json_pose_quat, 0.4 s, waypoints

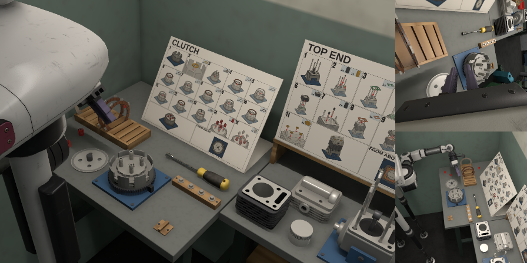R 627 122 928, 6 -67 -74, -21 -73 65, 18. Base. Camera -182 -522 1643, 74 33 -59, 45 -89 6
{"arm": {"position": [0.627, 0.122, 0.928], "rotation": [0.356, 0.928, -0.091, 0.065], "gripper": 0.018}, "base": [0.000, 0.000, 0.000]}

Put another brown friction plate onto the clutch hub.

{"arm": {"position": [0.674, 0.161, 0.944], "rotation": [0.109, 0.976, -0.096, 0.164]}}
